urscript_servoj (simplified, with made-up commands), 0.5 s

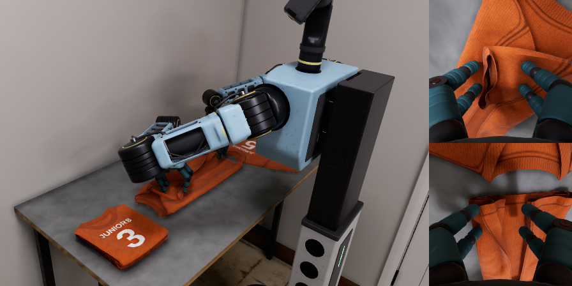R joints 70 37 -94 93 -100 80 57, 440 -144 35, -14 0 -99, -99 0 14, 54, tips 18 -35 131, 19 35 131, -19 35 131, -19 -35 131. L joints 56 48 -80 111 -109 83 92, 380 150 39, -12 -7 -99, 86 50 -13, 54, tips 18 35 131, 19 -35 131, -19 -35 131, -19 36 131. Torso joints 731. Base. Camera -328 938 747, 52 -73 -45, -79 -61 8
right: servoj([1.2297, 0.6484, -1.6366, 1.6210, -1.7444, 1.3892, 0.9890])
right: rq_move(131)
right: set_thumb([0.018, -0.035, 0.131])
right: set_index([0.019, 0.035, 0.131])
right: set_middle([-0.019, 0.035, 0.131])
right: set_ring([-0.019, -0.035, 0.131])
left: servoj([0.9694, 0.8316, -1.3973, 1.9316, -1.9101, 1.4463, 1.6035])
left: rq_move(131)
left: set_thumb([0.018, 0.035, 0.131])
left: set_index([0.019, -0.035, 0.131])
left: set_middle([-0.019, -0.035, 0.131])
left: set_ring([-0.019, 0.036, 0.131])
set_torso([0.731])
set_base([0.000, 0.000, 0.0000])

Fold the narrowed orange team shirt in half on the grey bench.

right: servoj([1.2169, 0.6968, -1.6492, 1.7309, -1.7720, 1.3825, 1.0556])
right: set_index([0.019, 0.036, 0.131])
right: set_middle([-0.019, 0.036, 0.131])
right: set_ring([-0.019, -0.036, 0.131])
left: servoj([0.9488, 0.8234, -1.4135, 2.0293, -1.9484, 1.4616, 1.7089])
left: set_index([0.019, -0.036, 0.131])
